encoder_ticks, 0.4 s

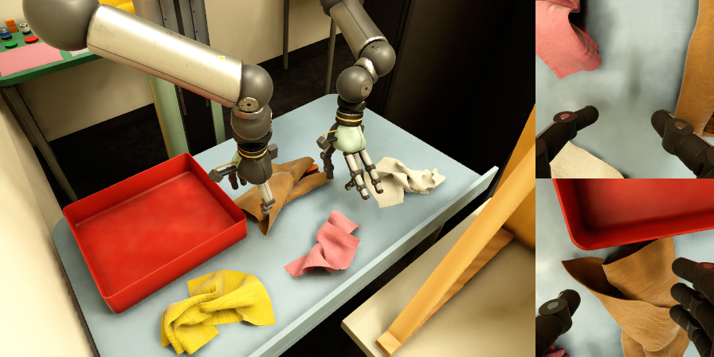R joints 67 25 -100 78 -68 -9 -34, 487 -130 93, -11 5 -99, -99 6 12, 78, tips 0 -48 145, 23 48 147, 0 47 147, -23 47 147. L joints 28 17 -37 74 -61 -51 94, 554 81 67, 19 -22 -96, -98 -2 -19, 45, tips 0 32 145, 23 -101 131, 0 -30 147, -23 -103 129. Torso joints 916. Base. Camera 974 -440 714, -58 41 -70, 60 80 -2
2813,2333,906,2936,1279,1944,1656,78,0,-48,145,23,48,147,0,47,147,-23,47,147,2363,2245,1623,2887,1355,1473,3113,45,0,32,145,23,-101,131,0,-30,147,-23,-103,129,916,0,0,2048

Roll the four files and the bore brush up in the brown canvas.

2792,2321,918,2869,1265,2022,1640,95,0,-57,145,23,55,147,0,55,147,-23,55,147,2310,2301,1685,2941,1294,1555,3122,45,0,32,145,23,-103,129,0,-30,147,-23,-102,129,916,0,0,2048
